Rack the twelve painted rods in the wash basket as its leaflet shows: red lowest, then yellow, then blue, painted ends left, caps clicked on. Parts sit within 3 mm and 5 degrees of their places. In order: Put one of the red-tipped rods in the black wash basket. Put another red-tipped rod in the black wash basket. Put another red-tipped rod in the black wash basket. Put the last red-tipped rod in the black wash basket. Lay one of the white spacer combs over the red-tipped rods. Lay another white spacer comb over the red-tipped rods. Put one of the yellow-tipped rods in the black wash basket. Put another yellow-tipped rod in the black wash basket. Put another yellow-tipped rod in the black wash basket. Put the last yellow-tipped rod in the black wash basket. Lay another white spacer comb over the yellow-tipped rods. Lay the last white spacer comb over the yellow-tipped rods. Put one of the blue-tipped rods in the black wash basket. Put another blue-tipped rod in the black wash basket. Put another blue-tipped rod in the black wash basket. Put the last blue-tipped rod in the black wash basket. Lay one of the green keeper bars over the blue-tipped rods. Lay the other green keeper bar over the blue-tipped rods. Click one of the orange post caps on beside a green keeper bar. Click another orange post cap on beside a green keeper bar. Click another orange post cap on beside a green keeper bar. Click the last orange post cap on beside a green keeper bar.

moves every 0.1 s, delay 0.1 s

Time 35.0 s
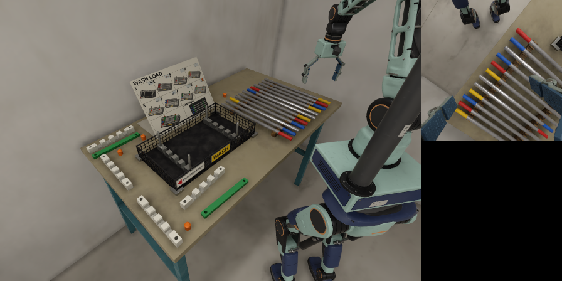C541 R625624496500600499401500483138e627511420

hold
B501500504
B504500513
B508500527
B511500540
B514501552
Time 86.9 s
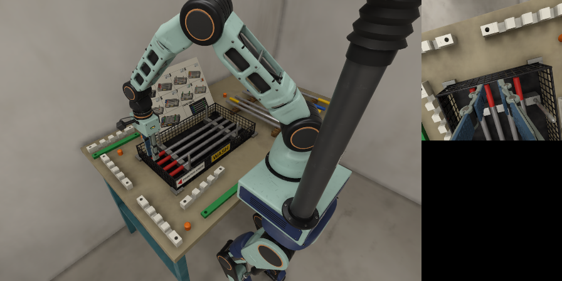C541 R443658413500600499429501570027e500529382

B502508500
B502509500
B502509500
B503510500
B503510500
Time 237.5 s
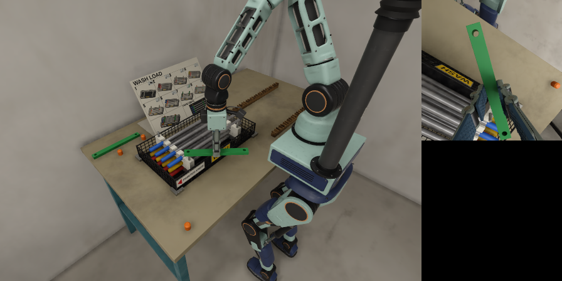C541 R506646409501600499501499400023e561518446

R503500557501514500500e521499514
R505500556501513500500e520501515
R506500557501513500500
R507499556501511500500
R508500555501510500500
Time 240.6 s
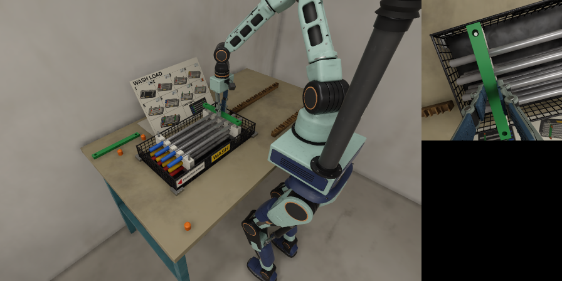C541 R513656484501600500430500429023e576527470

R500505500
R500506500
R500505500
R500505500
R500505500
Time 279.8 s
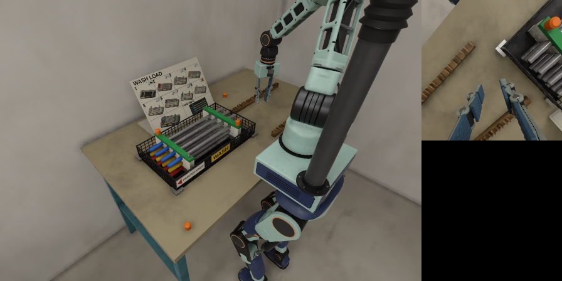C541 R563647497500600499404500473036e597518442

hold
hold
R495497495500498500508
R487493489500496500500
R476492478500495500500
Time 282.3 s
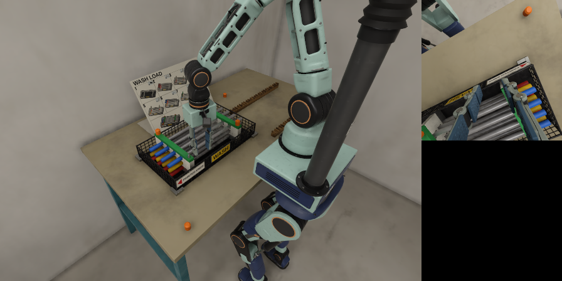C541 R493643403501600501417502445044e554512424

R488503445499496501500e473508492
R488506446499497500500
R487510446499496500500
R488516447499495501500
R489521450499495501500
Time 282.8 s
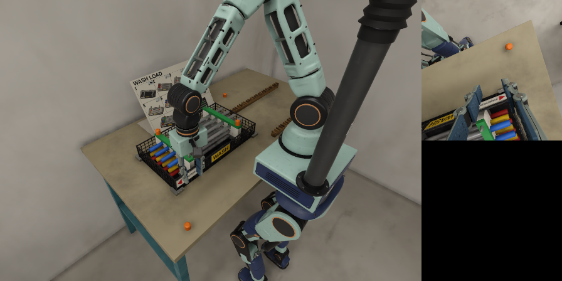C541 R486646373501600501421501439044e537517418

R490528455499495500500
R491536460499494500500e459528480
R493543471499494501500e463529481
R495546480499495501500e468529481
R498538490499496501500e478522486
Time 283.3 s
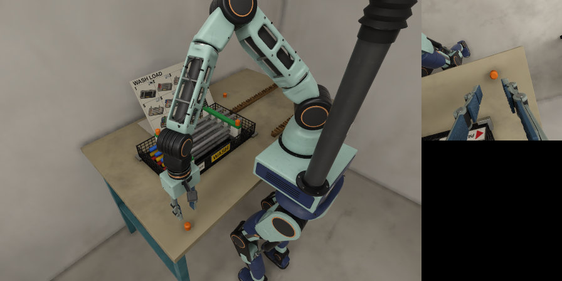C541 R482665353502600501428502431044e515531406

R499525497500497501500e488514492
R500511501
R500503501
hold
hold
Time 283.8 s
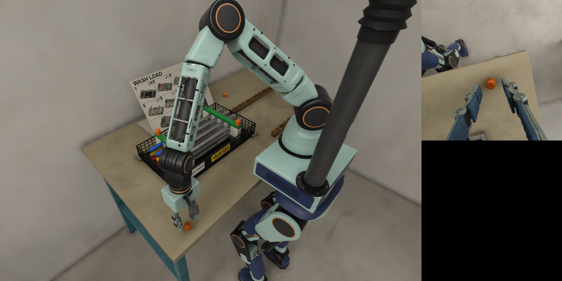C541 R481674351501600501430501428044e508538402

R500501501
R500504501
R501505501
R501505501
R501505501
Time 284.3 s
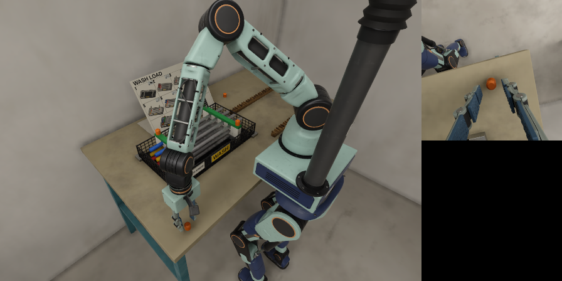C541 R482676352501600501430501428044e508539401

R500506501499500500500
R500506500
R500506500
R500506500
R500506501
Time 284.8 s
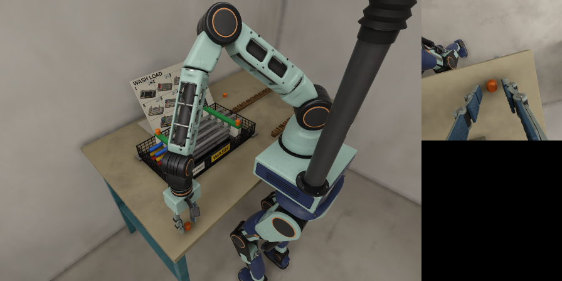C541 R482679352501600500430501428044e507540401

R500505500
R500505499
R500506500
R500505500
R500503500
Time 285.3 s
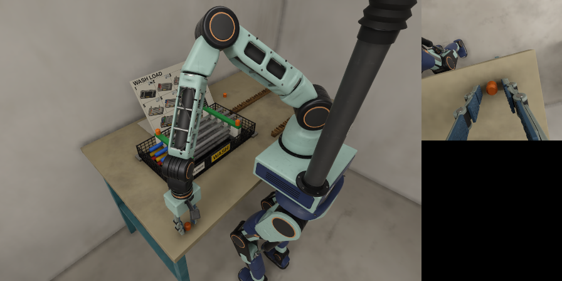C541 R482682352501600500430501428044e505542400

hold
hold
R500500500500500500460
R500500500500500500460
R500500500500500500460
R500500500500500500463
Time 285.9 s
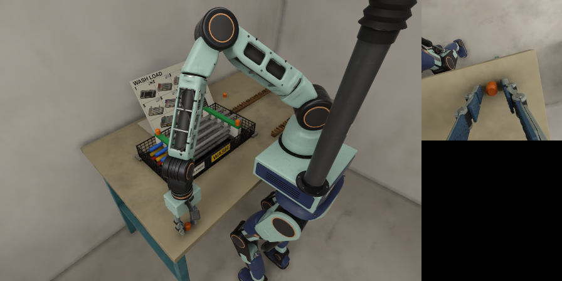C541 R482682352501600500430500428037e505542400

hold
hold
hold
hold
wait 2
R500491501
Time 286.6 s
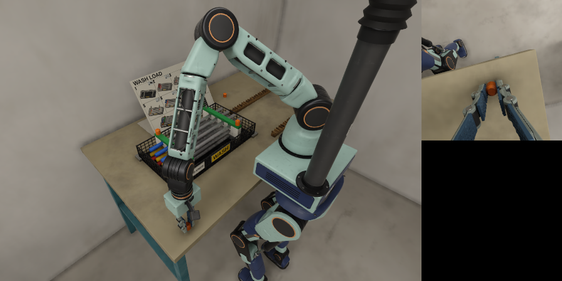C541 R482682352501600500430500428020e505542400

R500481502
R500468508
R500459514e522476523
R499457525e527475530
R499461534e529477531
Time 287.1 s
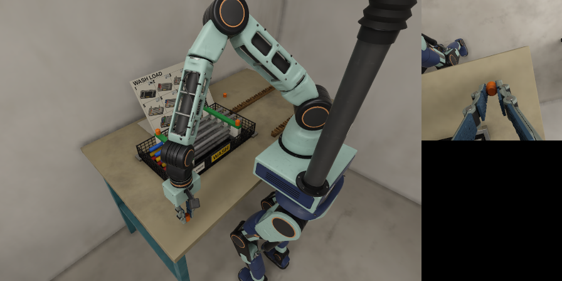C541 R482670355500600500430500428020e512534406

R498467542e530480531
R498473547e530483530
R498480550e528488529
R498485552
R497489555
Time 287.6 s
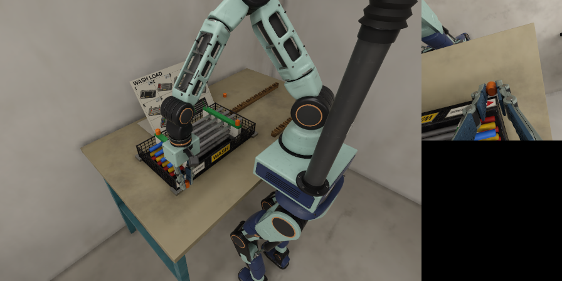C541 R481653377500600499430500428020e528524422

R498492554
R498495553
R498497549e515501521
R498499538
R499499525
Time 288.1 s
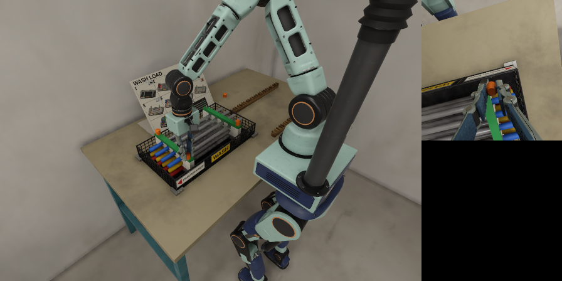C541 R479649406501600499430500428020e540522434

R500500511
hold
hold
hold
R500500500
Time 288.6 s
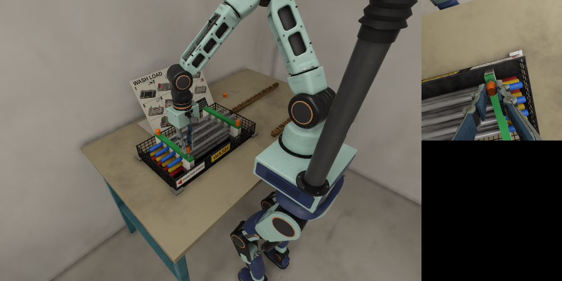C541 R479649412501600500430500428020e541522437

hold
R500501500
R500504501
R501508501
R502511501
R502510501
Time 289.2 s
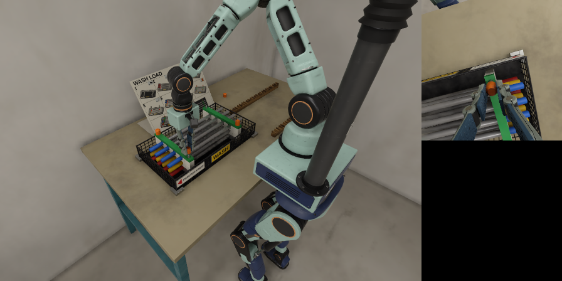C541 R479651412501600499430500428020e540523437

R501508501
R500507500
R499508500
R500508500
R500507500
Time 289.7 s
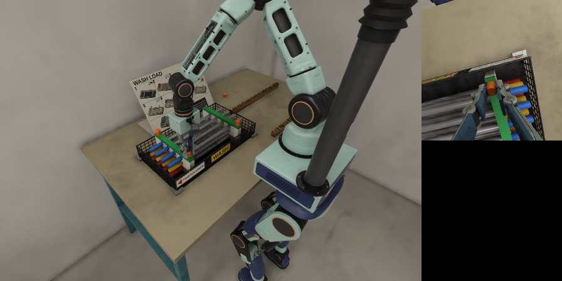C541 R479656413501600500430500428020e538525438

R500506500
R500506500
R500507500
hold
hold
R500503500
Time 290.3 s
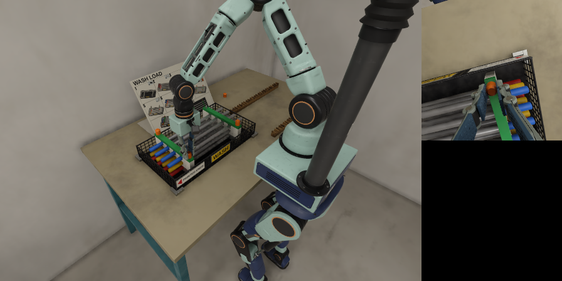C541 R479657413501600500430500428020e536526438

R500500500
R500499500
hold
hold
R500499500500500500516
hold
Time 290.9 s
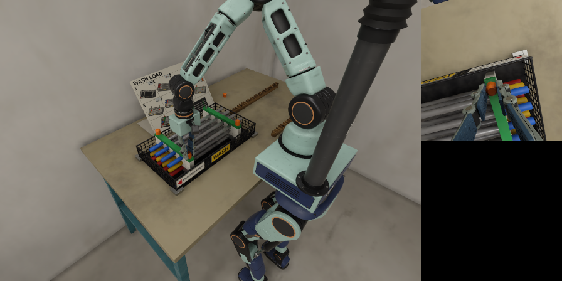C541 R479657413501600500430500429020e537525438

hold
hold
R500496500
R500488500e508497501
R500475502500500500508
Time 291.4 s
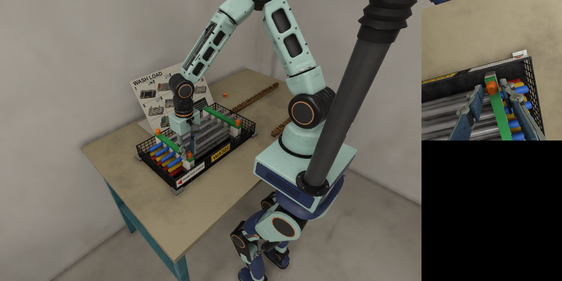C541 R479655413501600500430500428036e537525438

R501462505500501500500
R505462516501501501500
R510476534502502501500
R513489548501502501500e526494507
R515496554501502500500e524499513
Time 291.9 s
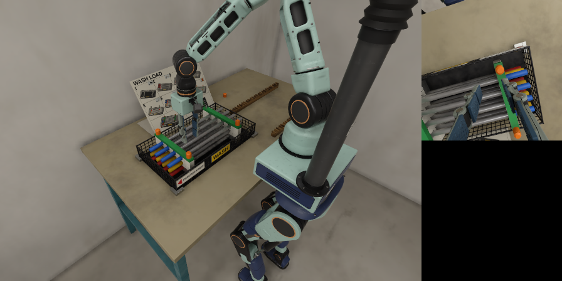C541 R482640423499600502428500430044e550518435

R515499553502502501500e520500512
R515500553502502501500
R515500553502502501500
R515500553502502501500
R514500552502502501500
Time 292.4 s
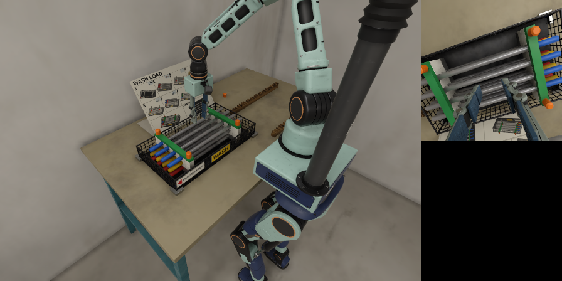C541 R490639452497600503426500433044e562518442

R514500553502502501500e514507515
R515500554503502501500e514509516
R515500553503502501500
R514500552502502501500
R514500553502502501500
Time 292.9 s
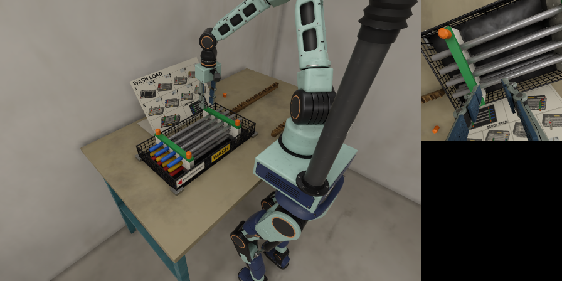C541 R497639481495600507424500435044e570522450

R515500553502502501500
R515500552503502501500e510513517
R515500553503503501500e510516518
R514500553e509517518
R515500552502502501500e507517518
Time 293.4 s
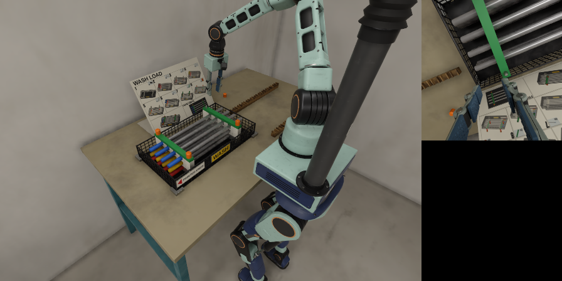C541 R505639509493599509421500439044e575529459

R515500553503502502500e506518518
R514500553503502502500e504520517
R514500553503502501500e502522518
R514501552502502501500
R515500552502502501500
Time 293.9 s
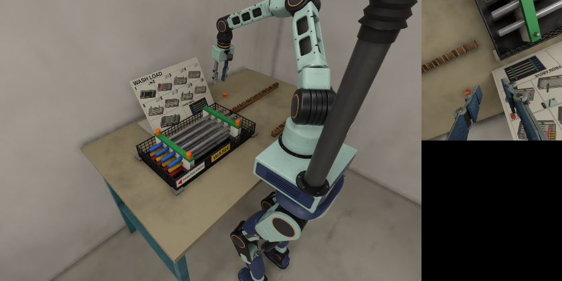C541 R512639538491599513419500441044e578540470

R514501552503502501500
R514503552503503501500
R512511549503503502500
R512522546504503502500
R509535535
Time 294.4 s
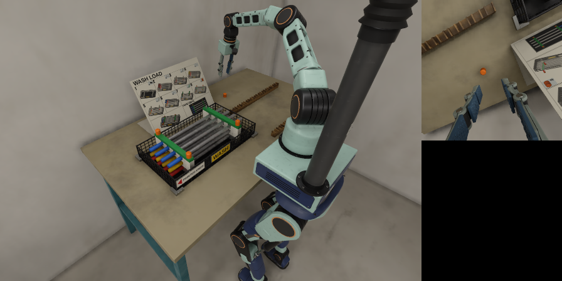C541 R520643566489598516417499445044e574558480

R505544522503502501500e498535511
R502550512503503502500
R501551505503503502500
R499544501503502501500
R499533499
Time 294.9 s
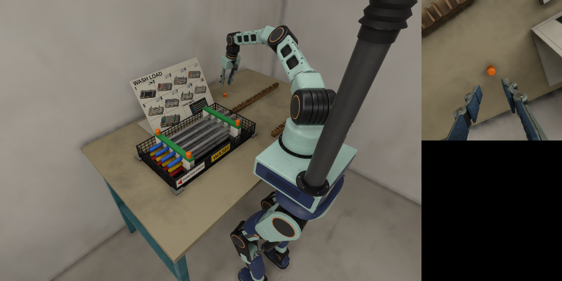C541 R522667575487597520414499449044e572576486

R499517499
hold
R499501500
hold
R500500500
R500501500
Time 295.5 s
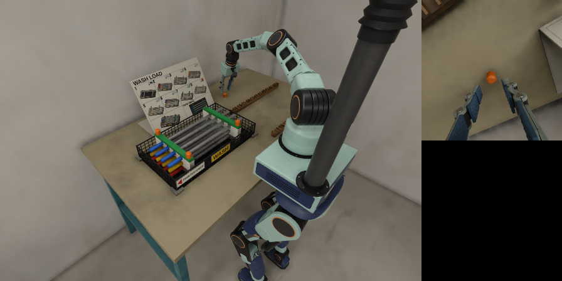C541 R521674574487597521414500449044e572579487

R500503499
R500505498
R500506498
R500506498
R500506499
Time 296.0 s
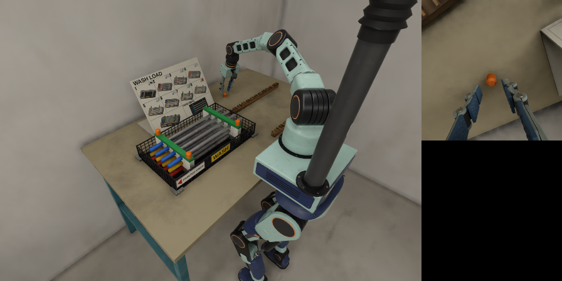C541 R522676574487597521414500449044e572580487

R500505500
R500506500
R499506499
R500506499
R500506500
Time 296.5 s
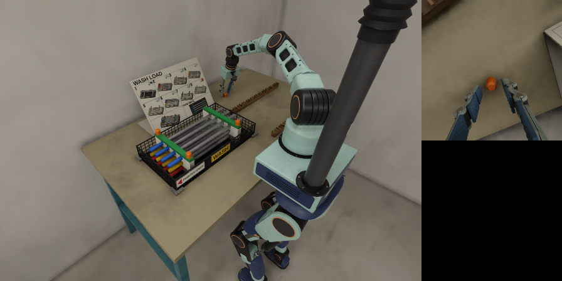C541 R521679573487597521414500449044e572581487

R500506500
R500505500
R500505500
hold
hold
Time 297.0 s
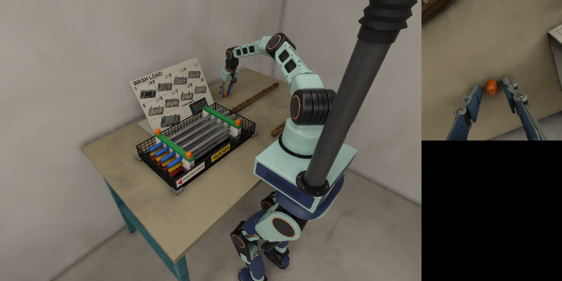C541 R521682573487597521414500449044e571583487

R500500500501500500460
R500500500501500500460
R501500500500500500460
R500500500500500501466
R500500500
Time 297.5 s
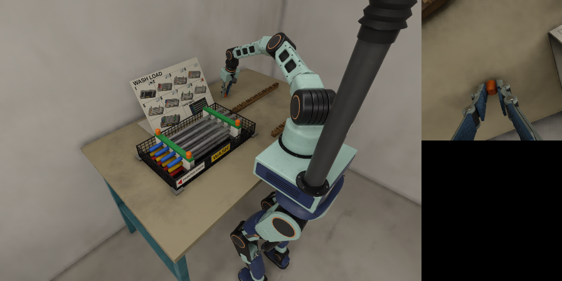C541 R522682574487597522414500449021e572582487

hold
hold
hold
R500491500
R499481498
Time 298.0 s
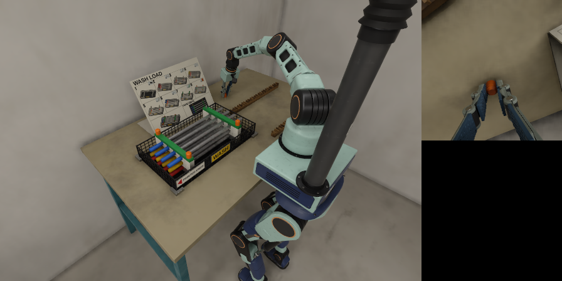C541 R522682573486597522414499449020e572582487

R497467491
R493458482e508463493
R489456473e509457488
R486462465e507456485
R483470457e504458483
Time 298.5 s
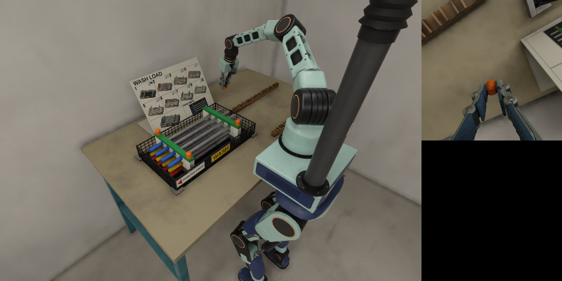C541 R518662564486596523414500449020e576566483

R482475453
R481481451
R480485450
R479489449
R479491448e491474479
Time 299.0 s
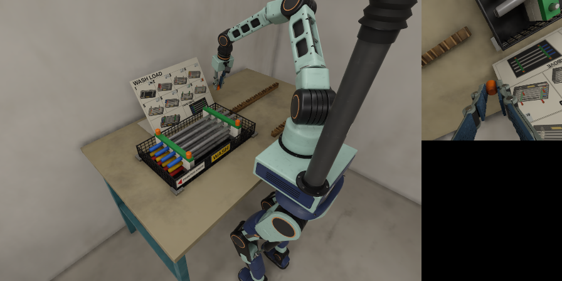C541 R509651539486596523414500449020e576543472

R479494448e490477480
R480496448e488478480
R480497450e486481480
R481498452e486484481
R486499463e489489486
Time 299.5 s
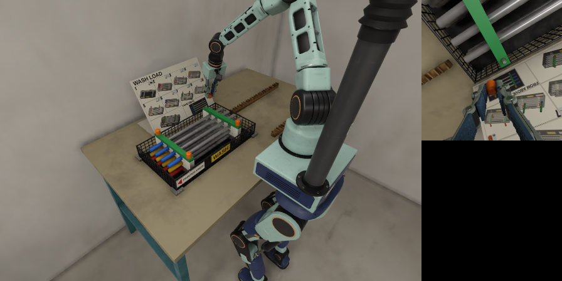C541 R498648511487596523414500449020e569530460

R491500477e493494492
R496501489e497499497
hold
hold
hold
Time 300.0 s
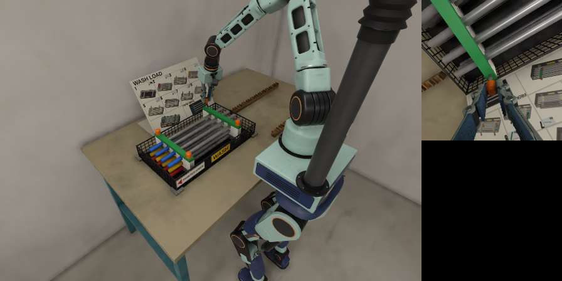C541 R495648502487597522414500449020e566526455

R500503500
R499506500
R499510500
R500511500
R500510500
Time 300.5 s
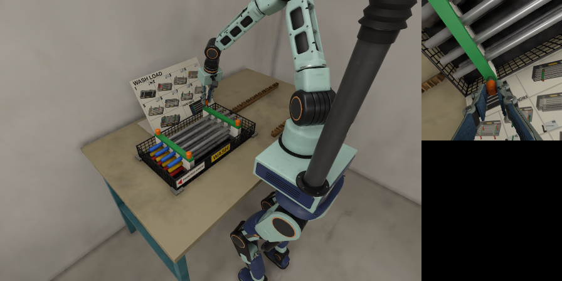C541 R495651502487597522414500449020e565527456

R500508500
R500507500
R500508500
R500509500
R499508501
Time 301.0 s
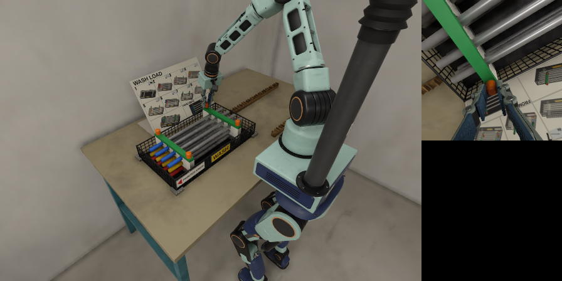C541 R495656502487597522414500449020e563529458

R499506501
R499508501
hold
hold
R499505501
R499503501
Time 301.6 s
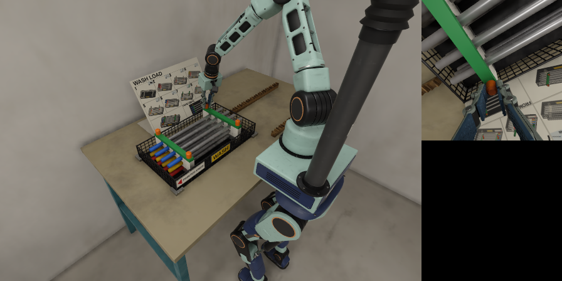C541 R495657502487597523414500449020e562530458

R499501500
R500499500
hold
R500498500
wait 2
R500500500500500500500
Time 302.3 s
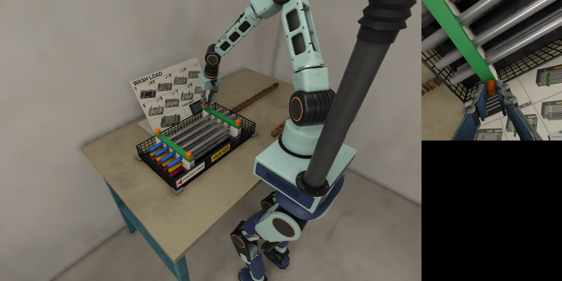C541 R495657502487597522414500449020e562529458

hold
hold
hold
R500500500500500500515
hold
hold
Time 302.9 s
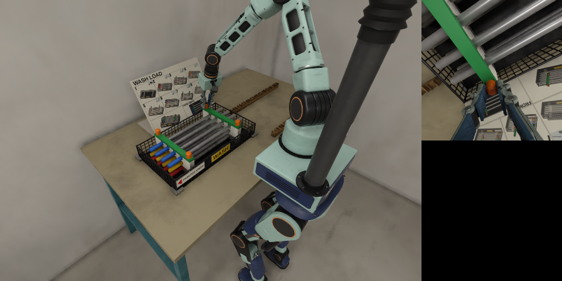C541 R495656502487597522414500449027e562529458

hold
R500497500
R500490500
R500480499499500500540
R500468499498500500540
